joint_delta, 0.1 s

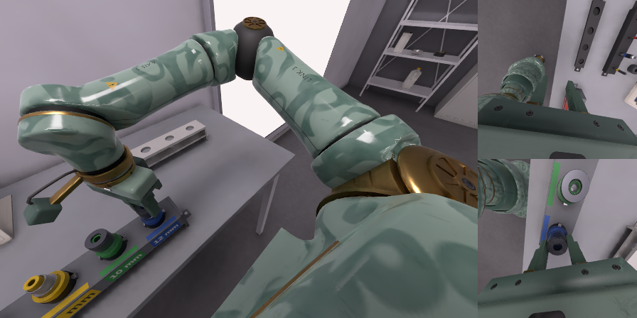R joints 118 20 -99 112 -106 97 -57, 406 -36 992, 1 0 -100, 89 46 1, 35. L joints 151 95 -114 133 -133 147 -110, 309 399 1052, 0 0 -100, 100 -6 0, 35. Torso joints 273. Base. Head -46 46. Camera 150 -58 1309, 49 -50 -72, -72 -70 0

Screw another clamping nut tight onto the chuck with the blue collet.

R482505520502482521770490 L500501500501499501499500 B500500500
